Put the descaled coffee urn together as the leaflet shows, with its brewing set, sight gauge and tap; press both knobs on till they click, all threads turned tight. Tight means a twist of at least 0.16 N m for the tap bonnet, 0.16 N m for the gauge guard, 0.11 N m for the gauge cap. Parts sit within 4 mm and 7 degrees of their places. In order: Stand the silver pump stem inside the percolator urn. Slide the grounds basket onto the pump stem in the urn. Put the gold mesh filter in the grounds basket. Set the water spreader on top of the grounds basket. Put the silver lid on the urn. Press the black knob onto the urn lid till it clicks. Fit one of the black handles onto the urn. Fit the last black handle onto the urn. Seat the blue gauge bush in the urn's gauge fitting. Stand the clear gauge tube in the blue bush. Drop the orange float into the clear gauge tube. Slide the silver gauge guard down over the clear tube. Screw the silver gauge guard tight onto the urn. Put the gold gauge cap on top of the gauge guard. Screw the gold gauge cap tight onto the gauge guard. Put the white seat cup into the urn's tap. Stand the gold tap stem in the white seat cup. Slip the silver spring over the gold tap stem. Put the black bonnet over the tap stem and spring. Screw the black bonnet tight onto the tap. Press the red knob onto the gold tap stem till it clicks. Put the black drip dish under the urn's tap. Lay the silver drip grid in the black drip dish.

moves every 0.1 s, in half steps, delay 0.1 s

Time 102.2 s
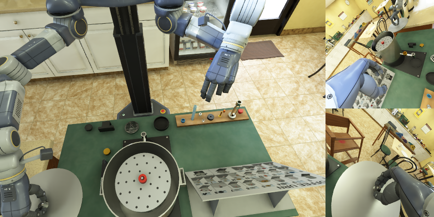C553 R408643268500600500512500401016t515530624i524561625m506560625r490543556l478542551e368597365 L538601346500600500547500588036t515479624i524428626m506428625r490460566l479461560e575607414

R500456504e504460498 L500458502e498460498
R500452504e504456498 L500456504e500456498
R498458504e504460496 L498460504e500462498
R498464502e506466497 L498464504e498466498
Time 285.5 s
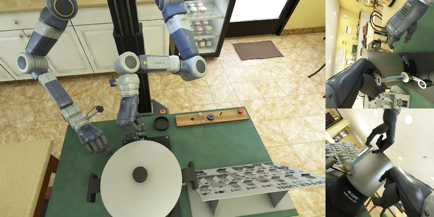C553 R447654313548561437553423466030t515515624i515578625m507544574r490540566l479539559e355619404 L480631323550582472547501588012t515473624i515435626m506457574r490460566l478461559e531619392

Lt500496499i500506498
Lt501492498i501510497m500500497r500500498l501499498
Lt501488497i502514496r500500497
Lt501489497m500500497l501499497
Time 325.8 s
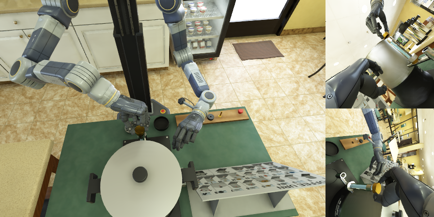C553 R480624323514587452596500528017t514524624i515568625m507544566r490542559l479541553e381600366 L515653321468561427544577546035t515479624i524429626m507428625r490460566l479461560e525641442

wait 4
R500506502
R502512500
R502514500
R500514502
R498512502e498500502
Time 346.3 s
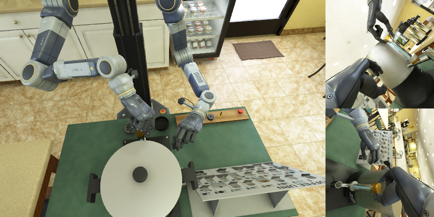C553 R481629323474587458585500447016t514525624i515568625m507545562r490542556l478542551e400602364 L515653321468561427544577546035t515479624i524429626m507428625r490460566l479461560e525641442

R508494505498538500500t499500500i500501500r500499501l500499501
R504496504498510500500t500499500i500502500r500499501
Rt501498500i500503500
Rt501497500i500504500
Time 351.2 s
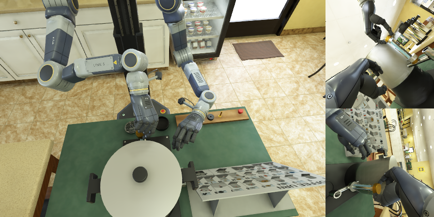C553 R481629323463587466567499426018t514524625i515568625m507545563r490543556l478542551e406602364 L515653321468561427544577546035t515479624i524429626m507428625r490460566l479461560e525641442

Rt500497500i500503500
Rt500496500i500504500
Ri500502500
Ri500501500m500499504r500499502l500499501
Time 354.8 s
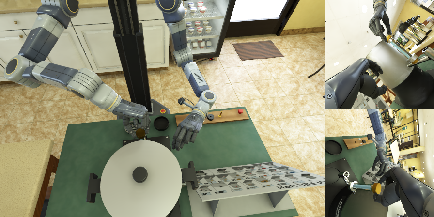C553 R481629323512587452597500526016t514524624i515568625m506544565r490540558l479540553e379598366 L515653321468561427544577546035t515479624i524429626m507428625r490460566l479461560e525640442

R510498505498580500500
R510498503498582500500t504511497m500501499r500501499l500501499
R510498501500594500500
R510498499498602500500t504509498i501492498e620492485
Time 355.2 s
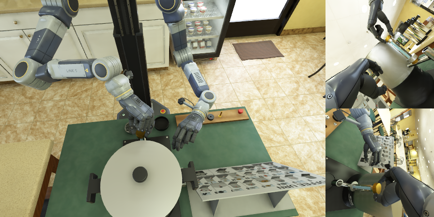C553 R481629323480587455591500459017t513525624i515568625m506545563r490541557l478542551e395600364 L515653321468561427544577546035t515479624i524429626m507428625r490460566l479461560e525640442

R510496501498572500500t501503500i500497500
R506496505498528502500t499499500i500501500r500499501l500499501
Rt500499500i500502500m500500501
Rt500498500i500503500
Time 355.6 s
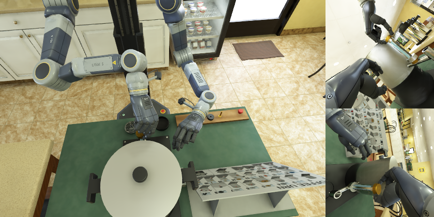C553 R482629323463587466567500426020t513522624i515569626m506545563r490541557l478541552e406599363 L516654321468561427544577546035t515479624i524429626m507428625r490460566l479461560e525641442

Rt500497500i500504500
hold
Rt501498500m500499504r500500502l500500502
R498498502500496500500t502500500i500501500m500500506r500501504l501498503
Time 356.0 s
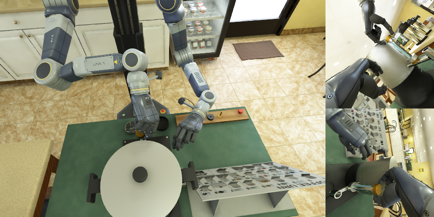C553 R482629323463586466567500426024t513520624i515573625m506545564r490541557l478541552e406599362 L516653321468561427544577546035t515479624i524429626m507428625r490460566l479461560e525641442

R494500503500458500500m500500506r500500505l501499505
R489500507500414500500m500500506r500500503
R487498507500400500500m500499504r500500502l500500503e390498512
R487498505500406500500m500499503r500500502
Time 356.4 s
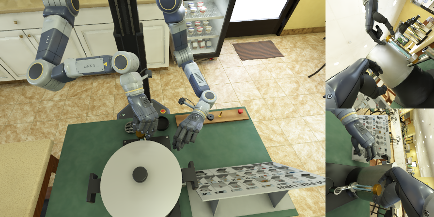C553 R481629323479586454591501459024t514520624i515574625m506544572r491541562l479540557e389600364 L516654321468561427544578546035t515479624i524429626m507428625r490460566l479461560e525641442

R490500503500414498500l500500502
R492500501500420498500m500500501r499500502
R492498499500424500500
R492496497500426500500r500500502
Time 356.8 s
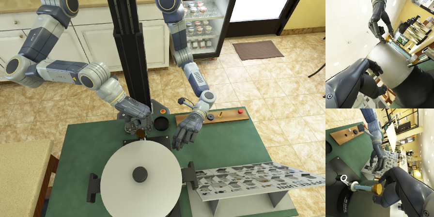C553 R481630324510586450598501521024t514520624i515574625m506543574r490541565l478539559e379597366 L515653321468561427544577546035t515479624i524429626m507428625r490460566l479461560e525641442

R492496497502422498500
R494498495502416498500
R494498495500416500500
R496498498500420500500
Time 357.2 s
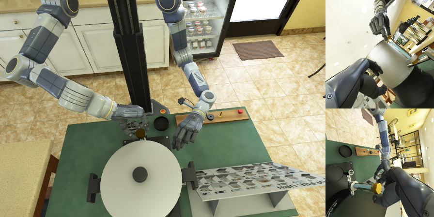C553 R480630323536586465569501573024t514520624i515574625m506543574r490541566l478540559e387595363 L515653321468561427544577546035t515479624i524429626m507428625r490460566l479461560e525641442

R498498496500422500500
R498496498500438500500t501505500i500495500
R500496502500468502500
Rt500505500i500494500
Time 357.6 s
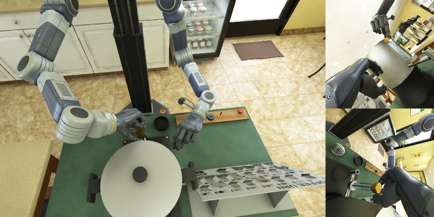C553 R480629322549586487525500597020t515522624i515571626m506543574r490541566l478540559e402588359 L516654321468561427544577546035t515479624i524429626m507428625r490460566l479461560e525641442

Rt500504500i500495500
Rt500503499i500496499r500500499
R498500502500500500500t501508498i501492498m500500498r500500497l501500498
Rt502512497i502489497m500500497
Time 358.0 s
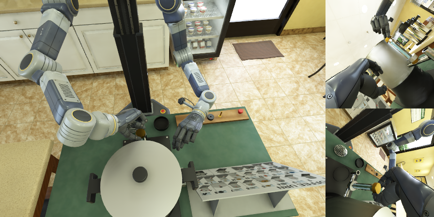C553 R480629323549586487524501597017t515524625i515569626m506543574r490541566l478540559e402588358 L515653321468561427544577546035t515479624i524429626m507428625r490460566l479461560e525641442

Rm500500497r500500497l501500497
R498498504500516500500i501488497m500500497r500500497e478506502
R497500506500546500500t501511498i501488497m500500497l500500498
R497500508500568500500m500500497r500500497l500500498e415538521
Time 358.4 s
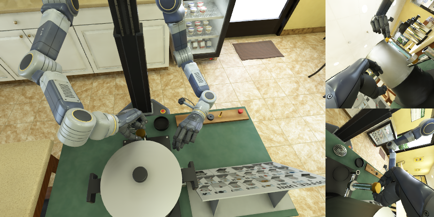C553 R481629323548587485528501596016t515525624i515568625m507543570r490541562l479540556e401589359 L516654321468561427544577546035t515479624i524429626m507428625r490460566l479461560e525641442

R499498510500576500500e419534526
R503498508500580498500m500500497r500500497l500501498e433526525
R503498508500580498500e445514522
R503500508500578498500t503512497m500500497r500501497l500501498e462508516
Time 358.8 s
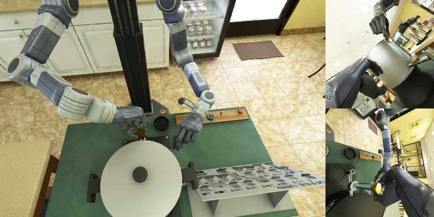C553 R480629323530587460579501561016t514525624i515568625m507543566r491540559l479540554e381596365 L515653321468561427544577546035t515479624i524429626m507428625r490460566l479461560e525640442

R505500509500576498500e489518511
R507498509500574500500e510520505
R507498507498576500500t504512498m500501498r499501499l500501499
R510498505498580500500
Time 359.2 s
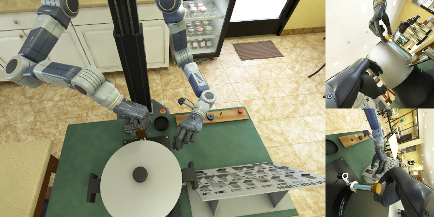C553 R481630323504587451600501508016t513525624i515568625m507544564r491541557l478541552e382599366 L515653321468561427544577546035t515479624i524429626m507428625r490460566l479461560e525641442

R510498505498582498500
R510498503498592500500
R510498499500604500500e620494485
R510496501498580500500e596488490
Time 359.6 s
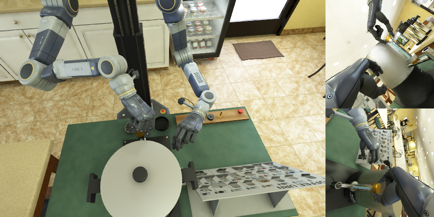C553 R481630323473587459584500445016t513524624i515568625m507544562r490542556l478542551e400600363 L515653321468561427544577546035t515479624i524429626m507428625r490460566l479461560e525641442

R508496505496536500500e547492497
R503496506498508500500
Rt506513497i502490498m500501500r500501499
Rt505512497i501491498
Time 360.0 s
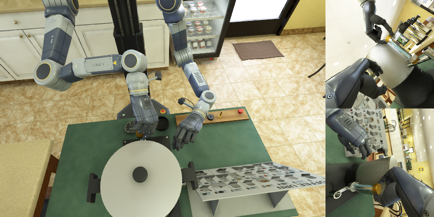C553 R481630323463587466566499425017t513524625i515567625m507544562r490542556l478542551e405600363 L515654321468561427544577546035t515479624i524429626m507428625r490460566l479461560e525641442

Rt502505499i500496499r500501500
Rt499499500i500499500m500499500r500499500
Rt499498500i500501500
Rt500497500i500502500
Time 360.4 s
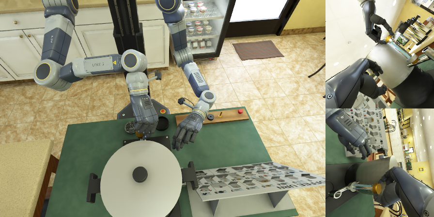C553 R481629323464587466567499426019t513523625i514569626m507545562r490542556l478542551e406600363 L515653321468561427544577546035t515479624i524429626m507428625r490460566l479461560e525641442

Rt500496500i500504500
Rt501496500i500504500m500499504r500500503l500499501
Rt501498500m500499507r500499504l501498505
Rt502500500m500498507r500499507l500499503
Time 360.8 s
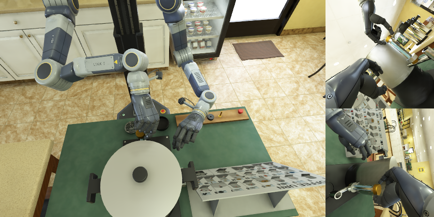C553 R482629323463587466567499426024t513519625i514573626m507543565r490541557l478541552e406599363 L516653321468561427544577546035t515479624i524429626m507428625r490460566l479461560e525640442

Rm500500506l501498504
R498498502500498500500t501501500m500501505r500500502l501498503
R496500504500466500500r500500502
R491500505500420502500r500500502l500500502
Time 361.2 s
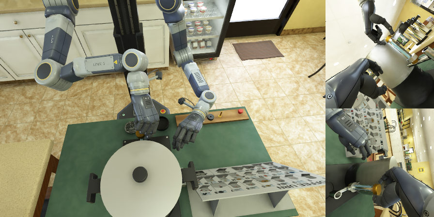C553 R482629323465587465570499428024t515519624i515574626m507543573r490540563l479538557e402600363 L516654321468561427544577546035t515479624i524429626m507428625r490460566l479461560e525640442

R487500507500402500500r500500502e390502512
R487498507500406500500r500500502
R489498505502412500500l500500501
R492500501502418498500
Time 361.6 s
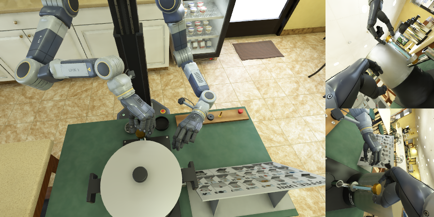C553 R481629323489586450598501480024t515519624i515574626m507544574r490540565l479539559e386600365 L515653321468561427544577546035t515479624i524429626m507428625r490460566l479461560e525641442

R492498499500424498500
R492498499500426498500
R492498497500422500500
R494498497502416500500
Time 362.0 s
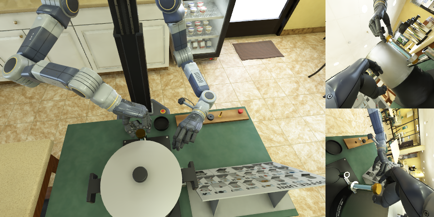C553 R480630323518586453592501538024t515519624i515574626m507544574r490540566l478539559e379597366 L515653321468561427544577546035t515479624i524429626m507428625r490460566l479461560e525641442

R496498498502416498500
R496498496500418498500
R496498496500422500500
R498496498500434502500t500505500i500494500
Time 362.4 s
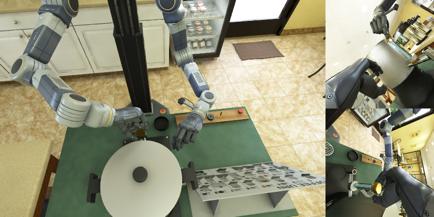C553 R480630322545586476546500589024t515519624i515574626m507544574r490540566l478539559e396592360 L515654321468561427544577546035t515479624i524429626m507428625r490460566l479461560e525641442

R500496502500462500500
Rt500505500i500494500
Rt500501500i500496500
R496500502500500502500t501504499i501495499r500500499
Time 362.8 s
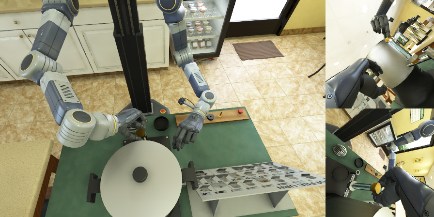C553 R481629323549586488524500597018t515523625i515569626m507544574r490540566l478539559e402588359 L516654321468561427544577546035t515479624i524429626m507428625r490460566l479461560e525641442

R498500502t501509498i501491498m500500497r500500497l501501498
R498500502500510502500t502511498i502489497e486498501
R499500506500538500500t501512498i502488497m500500497r500500497l501501497
R499500508498564500500m500500497r500500497
